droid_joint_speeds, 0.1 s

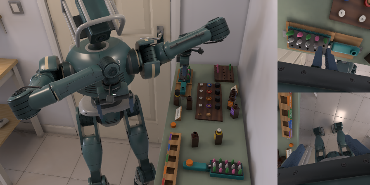R joints 108 12 -78 113 -68 97 -76, 288 20 242, 0 0 -100, 0 -100 0, 110. L joints 142 55 64 133 83 57 51, -111 459 73, -1 1 -100, 90 -43 -1, 10. Torso joints 372. Base. Camera 1098 -28 952, -78 14 -61, 23 97 -7

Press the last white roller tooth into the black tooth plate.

[0.00, 0.00, 0.00, 0.00, 0.00, 0.00, 0.00, 0.00, 0.06, 0.12, 0.07, -0.03, 0.16, -0.08, -0.11, 0.94, 0.000, 0.000, 0.000, 0.00]
